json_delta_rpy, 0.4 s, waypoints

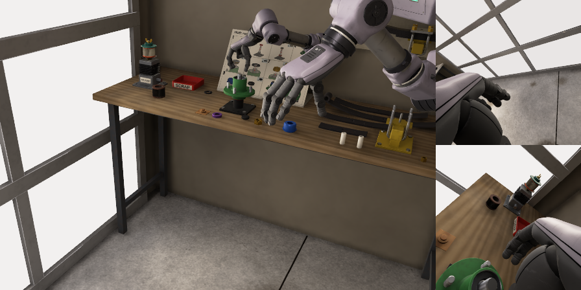R 422 -465 180, -3 -2 -100, 65 -76 0, 49, tips 14 14 124, 23 78 125, 5 79 125, -12 42 58, -28 39 52. L 593 425 346, 0 0 -100, -100 0 0, 96, tips 15 12 123, 26 -105 124, 5 -106 125, -16 -106 122, -40 -102 103. Base. Camera 941 1120 644, -24 -86 -44, -97 25 4

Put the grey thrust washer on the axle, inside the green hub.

{"right": {"position": {"x": 23.7, "y": -72.9, "z": 21.5}, "rotation": {"roll": 0.5, "pitch": -0.7, "yaw": 14.1}, "grip": 0.56, "thumb": {"thumb_x": 0.5, "thumb_y": -2.1, "thumb_z": 0.0}, "index": {"index_x": 0.7, "index_y": 2.6, "index_z": 0.0}, "middle": {"middle_x": 0.0, "middle_y": 2.1, "middle_z": -0.1}, "ring": {"ring_x": 0.1, "ring_y": -1.6, "ring_z": 8.0}, "little": {"little_x": 0.4, "little_y": -1.5, "little_z": 6.7}}, "left": {"position": {"x": 0.0, "y": -0.7, "z": -0.3}}, "base": {"forward": 0.1, "left": 0.1, "turn_left": 0.0}}
